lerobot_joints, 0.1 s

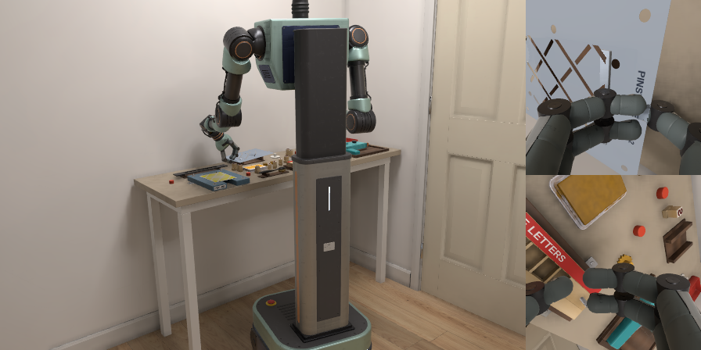R joints -19 -1 122 -11 -67 16, 441 -271 108, 57 -16 -81, 78 -22 59, 12, tips 0 -43 132, 12 -14 124, -12 -14 124. L joints 25 1 57 38 -74 -83, 580 115 32, 16 -58 -80, -22 77 -60, 0, tips 0 19 138, 12 15 122, -12 15 122. Torso joints 824. Base. Camera -1594 787 539, 91 -34 -26, -36 -93 -3
{"right_j1.pos": -19.3, "right_j2.pos": -1.1, "right_j3.pos": 121.6, "right_j4.pos": -10.7, "right_j5.pos": -67.4, "right_j6.pos": 16.2, "right_grip.pos": 9, "right_thumb_x.pos": 0.0, "right_thumb_y.pos": -42.7, "right_thumb_z.pos": 132.0, "right_index_x.pos": 11.5, "right_index_y.pos": -14.1, "right_index_z.pos": 124.4, "right_middle_x.pos": -11.5, "right_middle_y.pos": -13.9, "right_middle_z.pos": 124.2, "left_j1.pos": 24.9, "left_j2.pos": 1.4, "left_j3.pos": 57.0, "left_j4.pos": 38.3, "left_j5.pos": -74.5, "left_j6.pos": -82.8, "left_grip.pos": 0, "left_thumb_x.pos": 0.0, "left_thumb_y.pos": 19.4, "left_thumb_z.pos": 138.2, "left_index_x.pos": 11.5, "left_index_y.pos": 15.2, "left_index_z.pos": 122.0, "left_middle_x.pos": -11.5, "left_middle_y.pos": 15.1, "left_middle_z.pos": 122.0, "t1.pos": 823.6, "forward.pos": 0.0, "left.pos": 0.0, "turn_left.pos": 0.0}

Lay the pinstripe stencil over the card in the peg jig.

{"right_j1.pos": -19.4, "right_j2.pos": -1.2, "right_j3.pos": 121.6, "right_j4.pos": -10.7, "right_j5.pos": -67.4, "right_j6.pos": 16.2, "right_grip.pos": 9, "right_thumb_x.pos": 0.0, "right_thumb_y.pos": -42.7, "right_thumb_z.pos": 131.9, "right_index_x.pos": 11.5, "right_index_y.pos": -14.3, "right_index_z.pos": 124.2, "right_middle_x.pos": -11.5, "right_middle_y.pos": -14.6, "right_middle_z.pos": 124.0, "left_j1.pos": 24.0, "left_j2.pos": 1.6, "left_j3.pos": 61.1, "left_j4.pos": 38.0, "left_j5.pos": -77.1, "left_j6.pos": -80.8, "left_grip.pos": 0, "left_thumb_x.pos": 0.0, "left_thumb_y.pos": 16.3, "left_thumb_z.pos": 136.7, "left_index_x.pos": 11.5, "left_index_y.pos": 12.3, "left_index_z.pos": 125.8, "left_middle_x.pos": -11.5, "left_middle_y.pos": 12.3, "left_middle_z.pos": 125.8, "t1.pos": 823.6, "forward.pos": -0.1, "left.pos": 0.1, "turn_left.pos": 0.0}
